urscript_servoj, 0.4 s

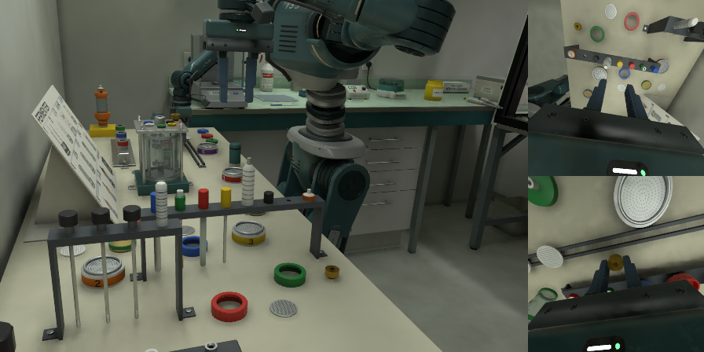R joints 51 84 -87 107 -106 57 -153, 322 -437 44, 0 0 -100, -1 100 0, 26. L joints 102 85 -85 113 -83 105 -65, 360 417 332, 0 1 -100, 100 -5 0, 34. Torso joints 496. Base. Camera 567 1168 449, -32 -89 -32, -95 32 5
servoj([0.8859, 1.4664, -1.5141, 1.8674, -1.8537, 0.9978, -2.6728]) # right
rq_move(195) # right
servoj([1.7757, 1.4839, -1.4901, 1.9642, -1.4509, 1.8314, -1.1267]) # left
rq_move(177) # left
set_torso([0.496])
set_base([0.000, 0.000, 0.0000])

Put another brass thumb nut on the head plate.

servoj([1.0636, 1.4173, -1.5004, 2.0159, -1.8370, 1.2197, -2.5782]) # right
rq_move(255) # right
set_base([0.000, 0.000, 0.0002])
